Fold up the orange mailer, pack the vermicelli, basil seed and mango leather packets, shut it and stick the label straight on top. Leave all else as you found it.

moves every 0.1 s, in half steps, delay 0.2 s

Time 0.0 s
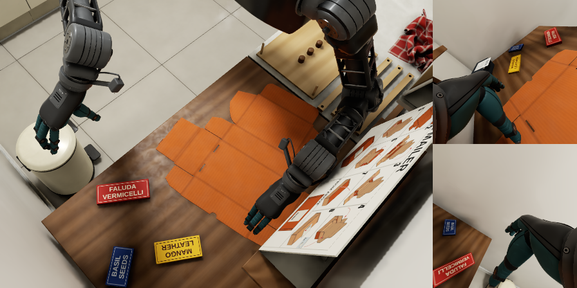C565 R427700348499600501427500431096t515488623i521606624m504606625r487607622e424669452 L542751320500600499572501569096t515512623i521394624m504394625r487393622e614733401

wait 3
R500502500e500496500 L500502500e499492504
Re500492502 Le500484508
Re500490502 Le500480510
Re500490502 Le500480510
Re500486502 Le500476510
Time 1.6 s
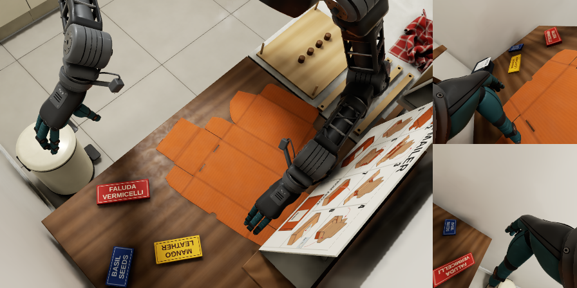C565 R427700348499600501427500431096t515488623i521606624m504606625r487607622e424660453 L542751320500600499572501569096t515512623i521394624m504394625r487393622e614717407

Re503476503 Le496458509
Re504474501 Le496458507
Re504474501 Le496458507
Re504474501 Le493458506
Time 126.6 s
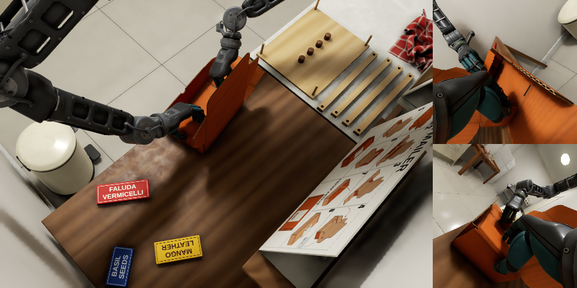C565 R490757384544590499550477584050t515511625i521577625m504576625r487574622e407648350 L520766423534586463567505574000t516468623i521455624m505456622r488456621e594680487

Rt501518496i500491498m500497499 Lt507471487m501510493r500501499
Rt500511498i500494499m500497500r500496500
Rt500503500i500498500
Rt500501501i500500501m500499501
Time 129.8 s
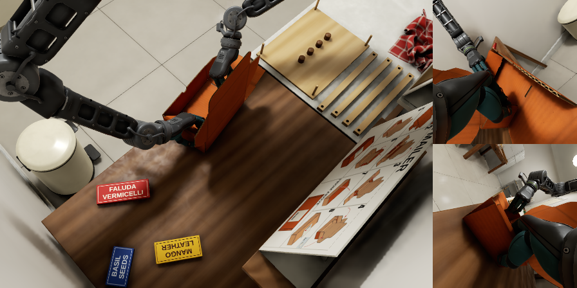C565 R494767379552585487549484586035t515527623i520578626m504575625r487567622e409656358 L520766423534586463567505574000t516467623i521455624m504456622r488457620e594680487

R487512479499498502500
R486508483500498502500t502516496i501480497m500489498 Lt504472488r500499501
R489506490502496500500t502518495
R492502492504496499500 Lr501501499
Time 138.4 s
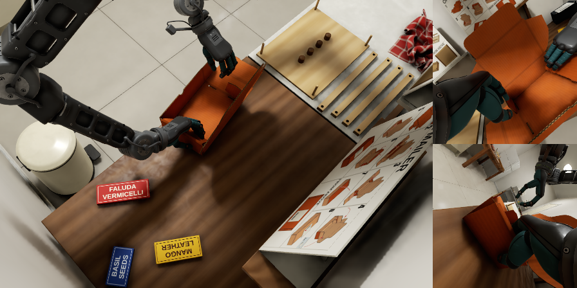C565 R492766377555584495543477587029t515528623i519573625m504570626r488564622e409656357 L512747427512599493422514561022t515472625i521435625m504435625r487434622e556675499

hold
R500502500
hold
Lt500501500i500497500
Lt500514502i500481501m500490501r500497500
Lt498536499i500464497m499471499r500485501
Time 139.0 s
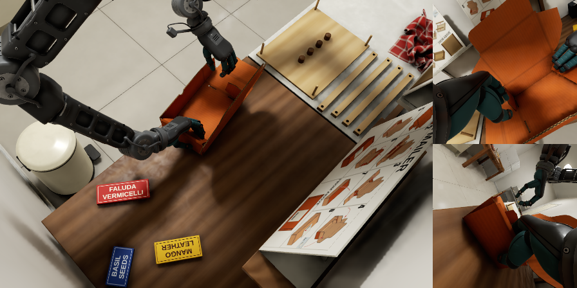C565 R492766377555584495543477587029t515528623i519574625m504570626r487565622e409656357 L512747428510599493418512556022t515472625i521435625m504435625r487434622e555675500

Lt498551490i500450488m500448490r500457495
Lt498548483i499457484m500452486r500448488
Lt499531483m500464484r501454483
Lt502515488i500486490
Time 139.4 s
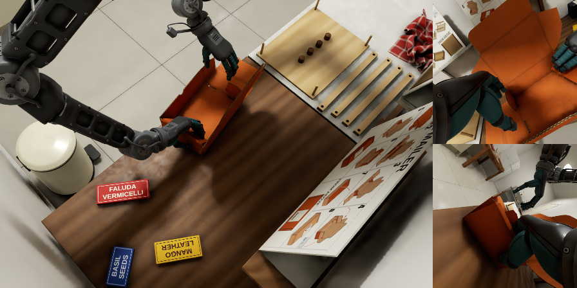C565 R492766377555584495543477587029t515528623i519574625m504570626r488565622e409656357 L512747428510599493418512556096t513521618i521384616m504387619r487395619e555675500

Lr500488492
Lt502502497m500497498r500496497
Rt500533485i501475493m501489497 L496514499i500499499
Rt498527489i501479494m501492497 L489546498
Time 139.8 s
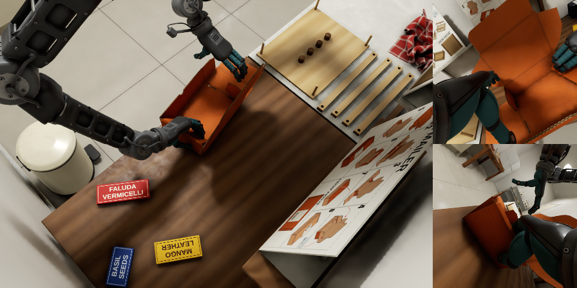C565 R492766377555584495543477587029t515528623i519574625m504570626r487565622e409656357 L512747428510599493418512556096t515536607i521371607m504370609r488370605e555675500

Rt498523491i501481495m501493498r500498500 L485564497
Rt497520493i501483496m501494498 L489558498
Rt497519494i501485497m501495499r500499500 L498538499
Rt497517495m501496499r501500500
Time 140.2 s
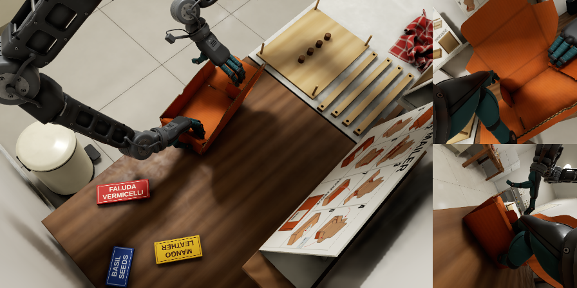C565 R492766377555584495543477587030t514527623i520574626m504570625r487564622e409656357 L510757427510599493418512556096t515536606i521370607m504369608r488369605e551677495

Rt497516495i500486497 L500504500
Ri500487497m501497499
hold
L500504500
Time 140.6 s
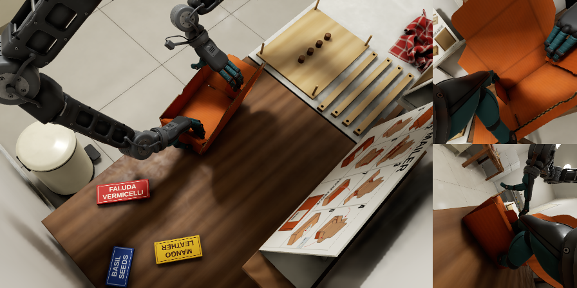C565 R492766377555584495544477587031t514526623i520574626m505570626r488565622e409656357 L510760427510599493418512556096t515536606i521370607m504369608r488369605e551677494

Rt497515496i500488498 L500512500
L500518498
L500516498
L500514498t500500501m501502501
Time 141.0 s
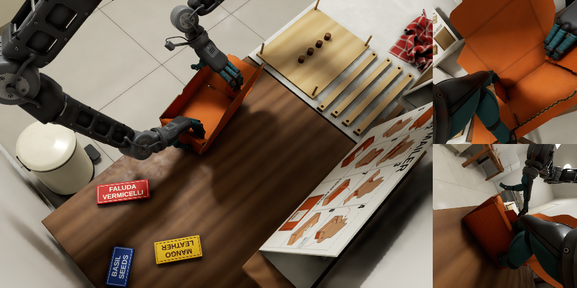C565 R492766377555584495544477587031t514526623i520574626m505570625r488565622e409656357 L510761427510599493418512556096t515536605i521370607m503368607r488369605e551677493

Rt498515496 L502510500
L504506499i500511509m501515512r500511509
Li500512510m501516513r500512510
Li500511509r500512510
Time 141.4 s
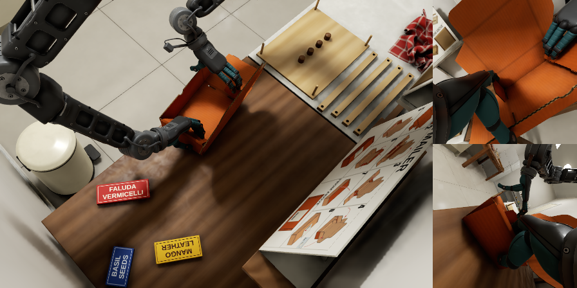C565 R492766377555584495543477587031t514526623i520574626m505571625r488565622e409656357 L509762427511599493418513555096t515536606i521372608m503366606r488371606e550678492

L506510501i500511508m501517511r500513508
L506510501i500511507m501519511r500512507
L506510501i500507504m501520511r500506503
Rt499515496m500497500 L506510501i500506503m501520511r500504502
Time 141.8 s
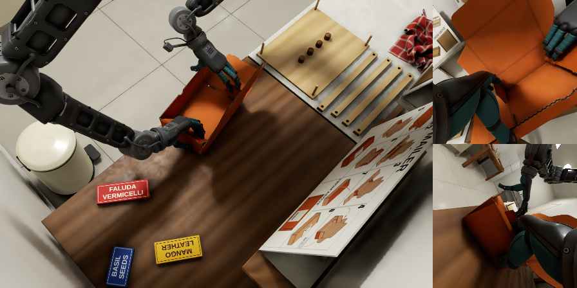C565 R492766377555584495543477587031t514526623i520574626m505571625r488565622e409656357 L510761427513599491418515555096t515536606i521388621m503369612r488389619e550678492

L506510501m501521511
L506510501m501522511
L506510501t500497502m501511503r500499500
L506510501t500495503i500502500m501511502
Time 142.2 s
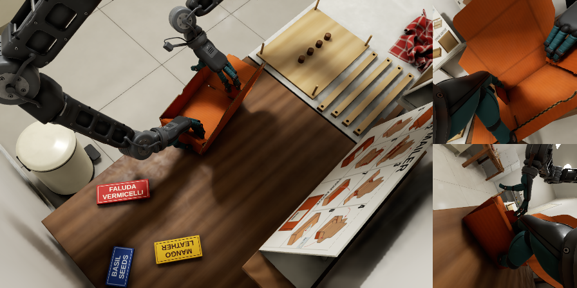C565 R492766377555584495543477587031t514526623i520574626m505571626r488565622e409656357 L510760427513599491418516555096t515537606i521393623m503372616r488392621e550678493

L506510501
hold
Rt500515496r499499500
L504510501
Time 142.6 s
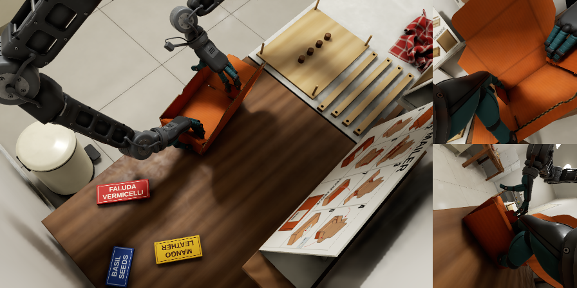C565 R492766377555584495543477587031t514526623i520574626m505571626r488565622e409656357 L510760427512599492418514555096t516536607i521395624m504372613r488391621e551677493

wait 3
Rt500508498i501493499m500498500r501500500
R500500500t500501500i500499500m500499500r501500500
R500498500t500498500i500502500m500502500r500502500
R500496500499500502500t500497500i500503500m500504500r499504500
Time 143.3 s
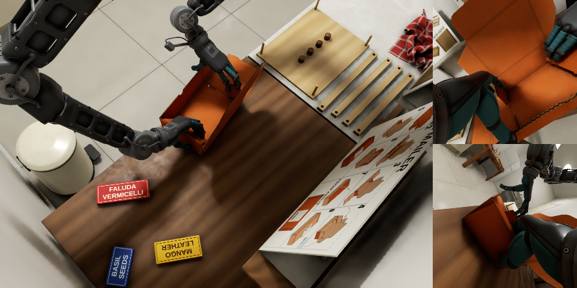C565 R492766377555584495543477587033t515525624i520575626m505571626r488565622e409656357 L510760427511599492418514555096t516536607i521395623m504372613r488391621e551677493

R496486501497502511500
R495474505495504520500t499500500i500500499m500501500r500501500 Lt499497503m500510505
R494468508494506526500i500499500
R494470510494506526500
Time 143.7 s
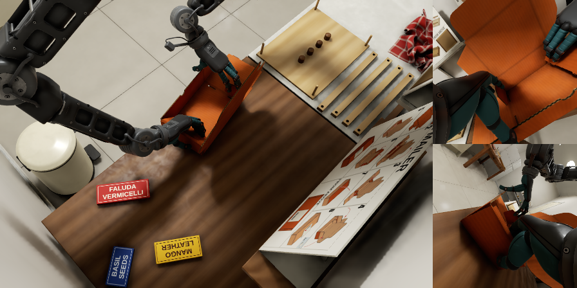C565 R491764378548587492546482587039t515523624i520578626m505575626r487569622e408652353 L510760427512599492418514555096t515533609i521395623m504374613r488391621e551677493

R498480507493506520500t500501500i500499500
R502492508493506514500i500498500 Lt500499500
R508496508494504510500
R518492516497504503500t501502499e555492437
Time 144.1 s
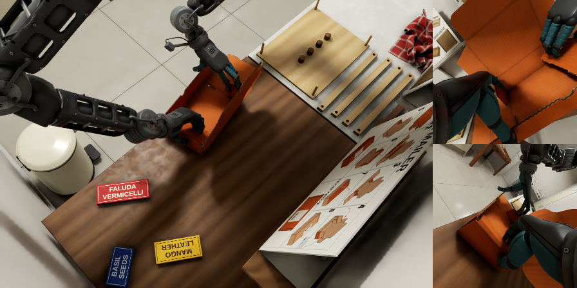C565 R490760379534593486552494585039t514522624i520577626m505574626r487568622e411646343 L510760427512599492418514555096t514532610i521395623m504373613r488391621e551677493

R513494511497504503500e565488431
R497500503494504508500e565486439
R492502500492502510500t500507499i500501500 L504510501
R492502502494502510500t501503500i501496499m500497499
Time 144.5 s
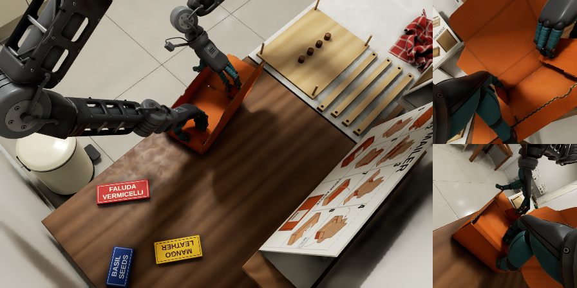C565 R492759380531593481555499584041t514520624i520577626m505574626r487568622e423644330 L511760427512599492418514555096t514532609i521395623m503373613r488391621e551677493

Rt501505500i501494499m500496499
R499502502499500502500t501507499i501493499
Rm500497499r500499499
R500500502t501505500i500498500r500498499
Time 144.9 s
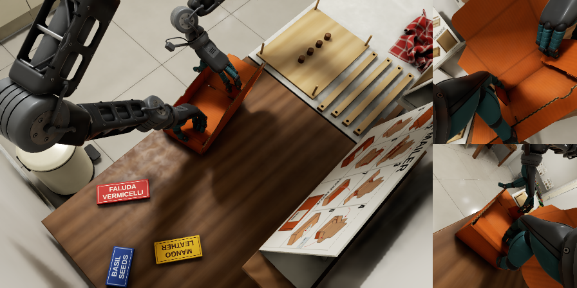C565 R490759380527594478556504583035t515522624i520573625m505571625r487568622e429643326 L511760426512599492418515555096t514532609i521395623m504373613r488391621e551677493

Rt501503500
Rt501502500i500501500r500499500
Rt501501500m499500500
Rt501501500
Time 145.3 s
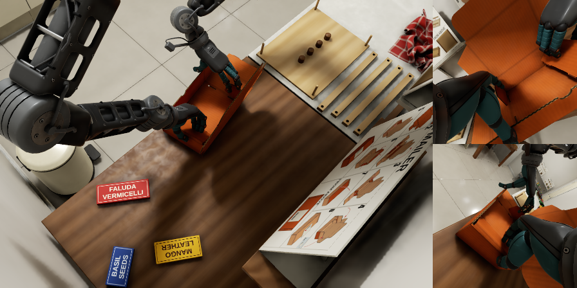C565 R490759380526594478555504583033t515522624i520572625m505569625r487566621e429643326 L511760426512599492418515555096t514532609i521395623m503373613r488391621e551677493

Rt501501500m500501501
Rt501501500
hold
L499512504
Rt500501500 L497512505
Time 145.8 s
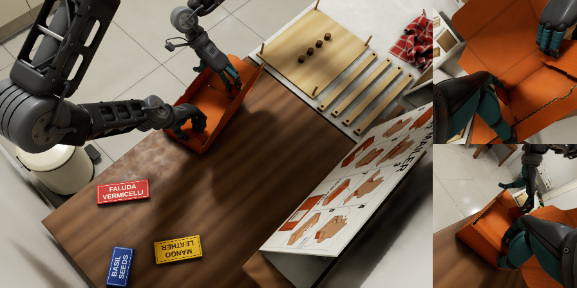C565 R490759380527594478555504583035t515521624i521572625m504570626r487566621e429643326 L511760426512599492418515555096t514532609i521395623m504373613r488391621e551677493

L497512505
L497512505
L498512507t500498501i500501501m501511505
Rt500501500 L496512507t500497502i500502501
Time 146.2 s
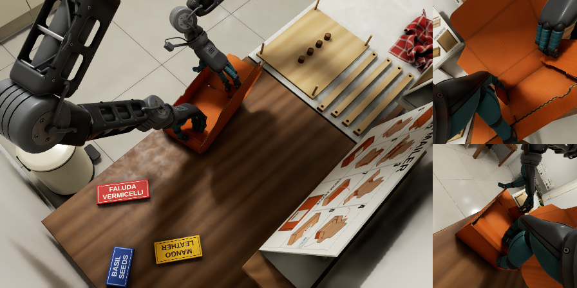C565 R490759380527594478555504583035t515521624i521573625m504570626r487566621e429643326 L510761427512599492418515555096t515532610i521395623m503372613r488391621e550677493

Li500503501
L497510505t500496503i500504501m500513506r500501501
Rt500501500 L497512505t501495503i500504501
L495512505t501498502i500501501
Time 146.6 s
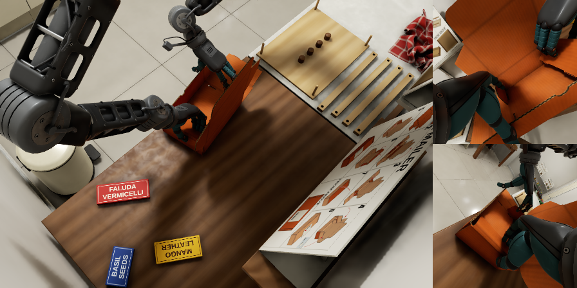C565 R490759380527594478555504583036t515521625i521573625m504570626r487566621e429643326 L509761427512599492418515555096t514529612i521398625m504373614r488391621e550677493

L499512504t500498502i500501501r500501500
Lt500503498i500497499m501510505
Lt500501498i500499500m501512506r500502500
Lt500499500i500502501m501514507r500503500
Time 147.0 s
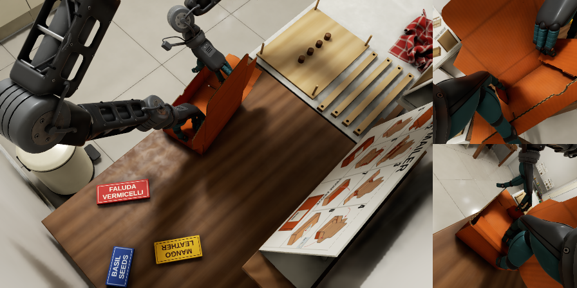C565 R490759380527594478555504583036t515521625i521573625m504570626r487566621e429643326 L508761428512599492418515555096t515526615i521399626m503374614r488393621e549677493

Lt500496502
L500500500500500500500t500496503i500504501m501515507
Lt500495502i500504501m501516507r500501500
Lt500493503i500505501m500515506r500503500
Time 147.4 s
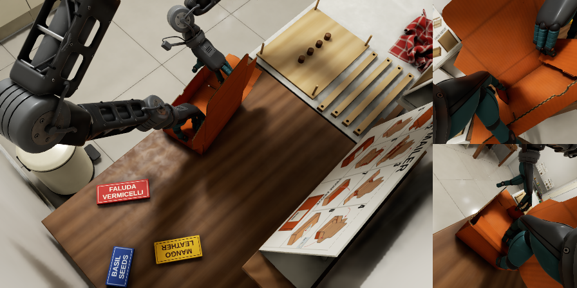C565 R491759380527594478555504583036t515521625i521573625m504570626r487566621e429643326 L509761428514599491418517555096t515523616i521401626m504377617r488396622e549677492

Lt500491504i500506501m500514506r500504500
Lt500492503i500506500m500515506
R500502500 L499510504504500507500t501492503i500505500m500516506r499503500
R498506500 L498516509507500513500t500493502i500505499m500517506r499503500
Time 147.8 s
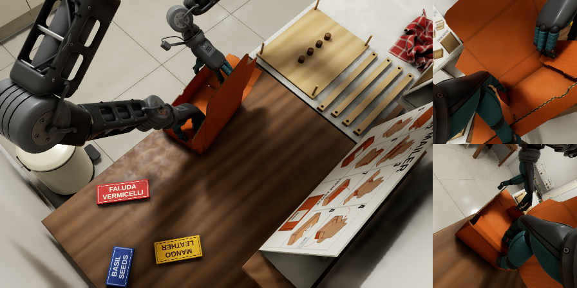C565 R491759380527594478555504583036t515521625i521573625m504570626r487566621e429643326 L509760427515598490418518555096t515513621i521410627m504381620r488399622e549677492

R498508500 L498520511510500514500t500494502m501518506r500504500
Lt500495501i500503499m501520506
Lt500495501i500502500m501523507r500503500
Li500502500r500503500
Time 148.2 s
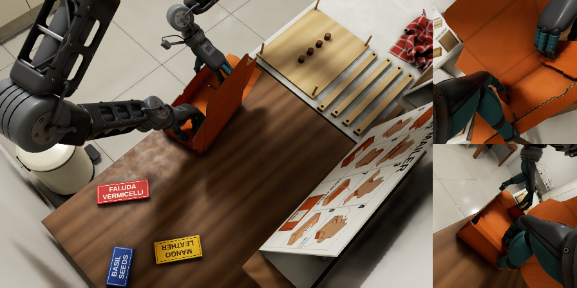C565 R490760380527594478555504583036t515521625i520573625m504570626r487566621e429644327 L508760428513599492418515555096t515507622i520414627m504378619r488403621e549677493

Lt500496501i500502500m500524507
hold
Lt500496501i500506499m500530506r500502500
Lt500488504i500509498m501533506r500509500
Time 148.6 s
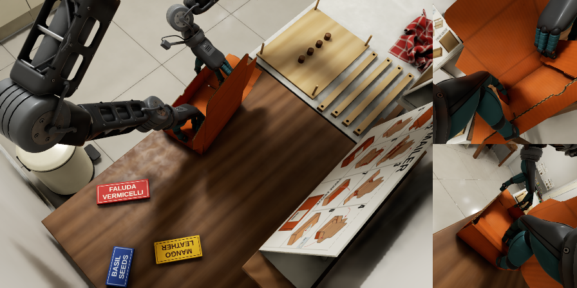C565 R490760380527594478555504583036t515521625i520573625m504570626r487566621e429644327 L508760428513599491418516555092t515505623i520416626m503378619r488406621e549677493

Lt500487504i500509498m501534506r500510500
Lr500509500
Lt500489502i500503500m501533506
hold
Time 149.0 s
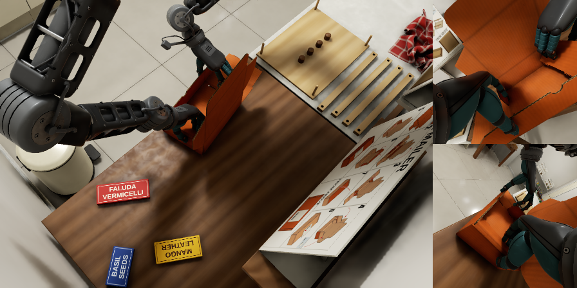C565 R490760380527594478555504583036t515521625i521573625m504570626r487566621e429644327 L508760428513599491418516555083t515500626i520426624m503380619r488416621e549677493

hold
Lt500490501
hold
hold
hold
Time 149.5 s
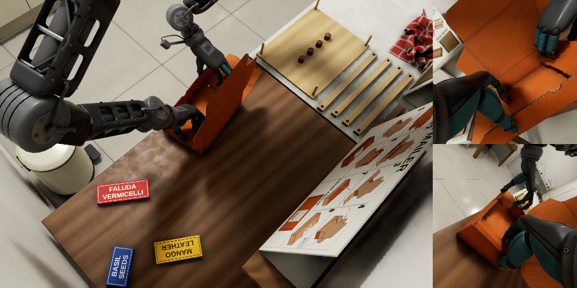C565 R490760380527594478555504583036t515521625i520573625m504570626r487566621e429644327 L508760428513599491418516555077t515498626i520427625m504384620r488418621e549677493

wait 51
Rt501501500
hold
hold
hold
hold
hold
hold
hold
hold
hold
hold
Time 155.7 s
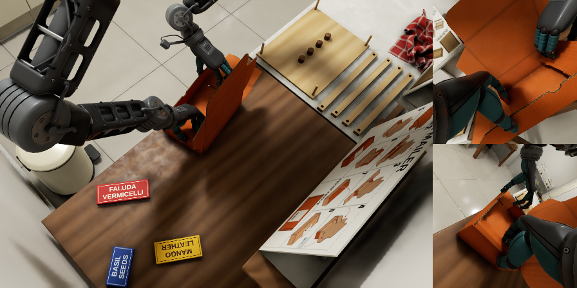C565 R490760380527594478555504583036t515521625i520573625m504570626r487566621e429644327 L508760428513599491418516555075t515498626i520427625m504388620r488418621e548677493

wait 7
Rt500501500
hold
hold
hold
Re497502503
Re484504512
Re476504518 L503522505
Re476504518
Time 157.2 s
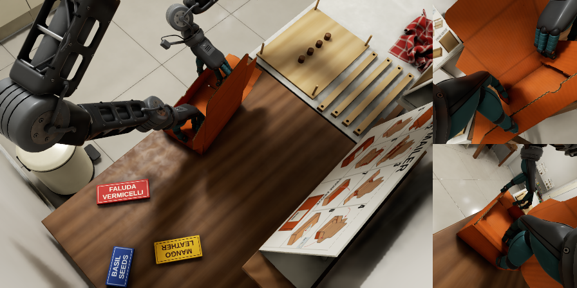C565 R490760380527594478555504583036t515521625i520573625m504570626r487566621e428644327 L508760428513599492418515555075t515498626i520427625m504388621r488418621e549677493

Re480504517
R503502497t500507499i500496500m500498499e480506517
R504506493497500497500t500508498e480508519
R506508490495500495500t500509498i500494499m500497499r500499500
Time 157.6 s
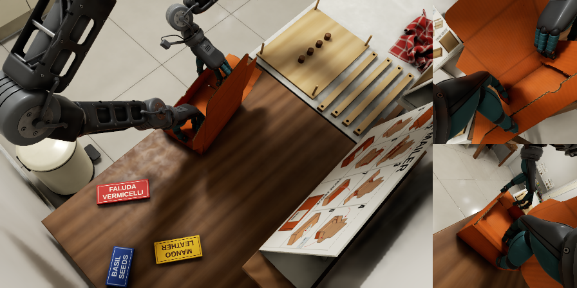C565 R490760380526594478555504583035t515522625i521573625m504570625r487566621e423645331 L508760428513599492418515555075t515498626i520427625m504388621r488418621e549677493

R505510488494502493500t500509498i500494499m500497499
R508510490498502490500i500494499
R502512493501498487500t499508499i500494499m500498500r500499500
R500514492503496487500t500508498i500494499m500498500
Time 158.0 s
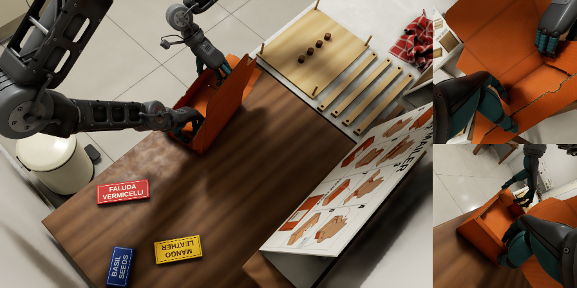C565 R491762378532592475556503583025t515527623i521568625m504566624r487565621e418647336 L508760428513599492418516555075t515498626i520427625m504387621r488418621e549677493

R494516491503496487500t500510498i500494499m500498500r500498500
R492518492502496489500t501510498i500493499m500497500r500498500
R492518494502496491500t501509498i500493499m500497500r500498500
R497516495502496491500t502508498i500492498m500496499r500498500
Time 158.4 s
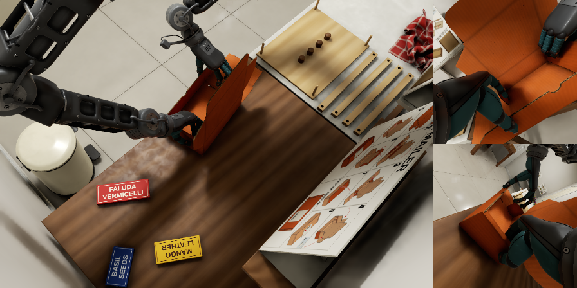C565 R490764377539589478553497584016t514533622i521565624m504564624r487564621e409650350 L508760428513599492418516555075t515498626i520427625m504387621r488418621e549677493

R497516497504496493500t501509498i500492498m500495499r500497500
R500516498504496493500t501509498i500492498m500495499
R500514498502498493500t501509497m500495499r500497500
R500514500502498493500t502510497i500493498m500495499r500497500
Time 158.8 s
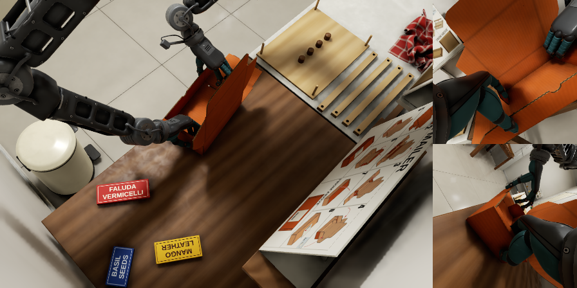C565 R490767376545588482551492586006t515539622i521559623m504559624r487561621e408653355 L508760428513599492418516555075t515498626i520427625m504388621r488418621e549677493

R500516500504496493500t503511496i499492497m500494498r500497500
R500516500t503512496i499491497m500494498r500496499
Rt504515495i499490497m500493498
R502508500500500500500r501496498
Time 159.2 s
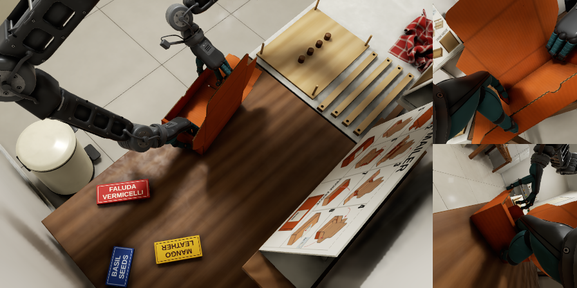C565 R490769376549586485548488587004t514539622i520558623m504558624r487559622e408655358 L508760428513599491418516555075t515498626i520427625m504387621r488418621e549677493

Rt505517494i500489496m501492497r501495498
Rt505518493i500488496m501491497
Rt505520492i500487495m501491496r500496498
hold
R500512498498502499500t505522491m500491496
R500516498493502496500t505516494i500490497m500492497
R498518500490502492500t504511496i500493498m500493497r501497499
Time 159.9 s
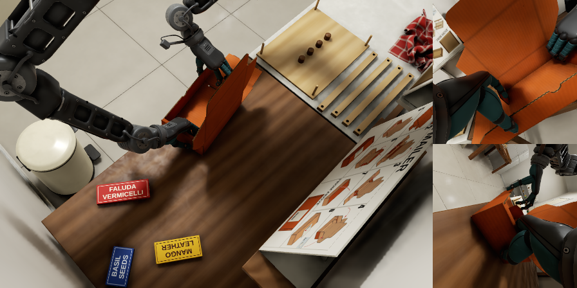C565 R490769376550585484548488587003t514539622i520557624m505558624r487559621e408655358 L508760428513599491418516555075t515498626i520427625m504387621r488418621e548677493

R498520499487504491500t503510497i500494499m500496499r501498500
R498518499487504491500t503508498i500496499r501499500
R498518499487504491500t503507498m500497499
R497520497490502492500t503506499i500497499r500498499
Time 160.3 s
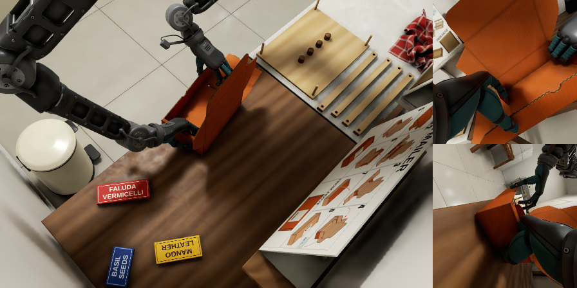C565 R490770376555581477549491587005t513539622i521558625m504558625r488559622e406657365 L508759428513599491418516555075t515498626i520427625m504387621r488418621e548677493

R497522497t502505498i500498499
R497522495m500498499r500499500
R497522495t502505498i500499499
R497524495t502505499
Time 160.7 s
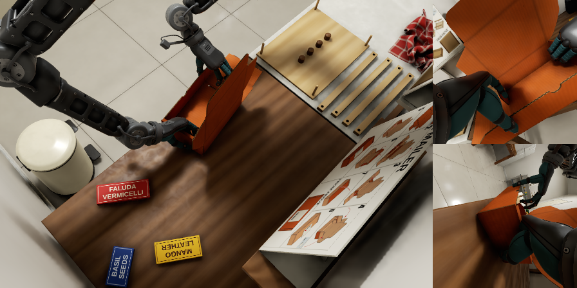C565 R490771376555579475550492586006t513537623i521558624m504558625r488559621e406657367 L508759428513599491418516555075t515498626i520427625m504387621r488418621e548677493

hold
hold
R496524493
R496524493492498492500
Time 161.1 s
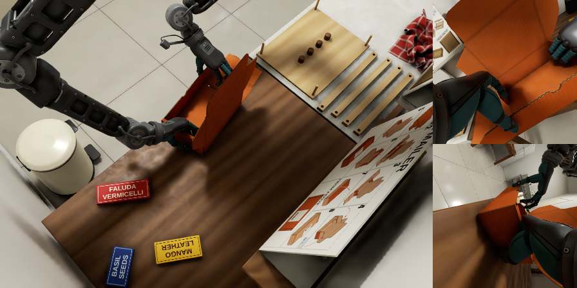C565 R490771376554580475551492586006t513537623i521558624m504558625r488559622e406657366 L508759428514599491418516555075t515498626i520427625m504387621r488418621e548677493

Ri500499500
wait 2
R499516494495498495500t504514495i499493498m501495498r500497499
R501508494496498499500t505527487i499486494m501491496r500495498
R501500494496498499500t507535480i499480491m501488494r501494498
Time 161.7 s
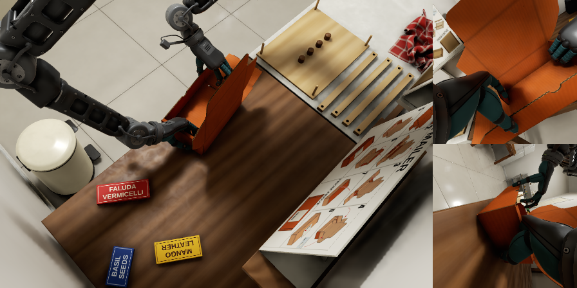C565 R489771376553581475551493585006t513537623i521558624m504558625r488559622e406657366 L508759428514599491418516555075t515498626i520427625m504387621r488418621e548677493

R503494495498498500500
R501490494504498499500t506534481i499480491m500487495r501494498
R501490494507494496500
R498492492509494494500m500487494
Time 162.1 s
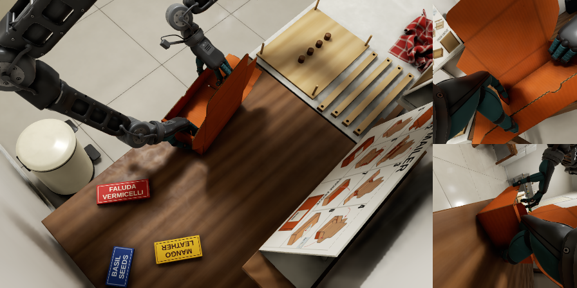C565 R489771376551582475551494586003t514539622i522557624m505558625r488558622e406656363 L508759428514599491418516555075t516498626i520427625m504387621r488418621e548677493

R500492490509492494500t507535480
R498492490511492493500
R498492490511490493500
R498492490511492493500
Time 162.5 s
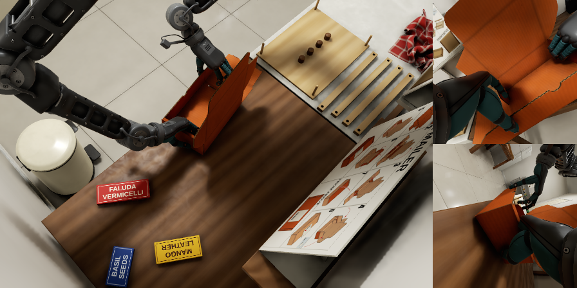C565 R490769376553583482548488587003t514538623i517556624m503557625r488558622e407656361 L508759428513599491418516555075t516498626i520427625m503387621r488418621e548677493

R497490488511492493500
R498488490511492493500
R498488490511492493500
R497490495509494494500
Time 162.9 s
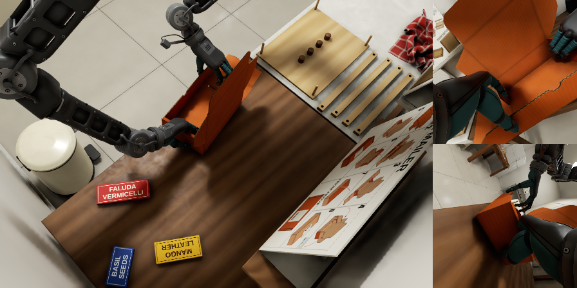C565 R489768376555583490543482588003t514538623i517556624m503557625r488558622e408656359 L508759428513599491418516555075t517498626i520427625m503387621r488418621e548677493

Rt506536480i503481491
hold
hold
R496496499503498495500t503530485i499487494m501491495r500495498
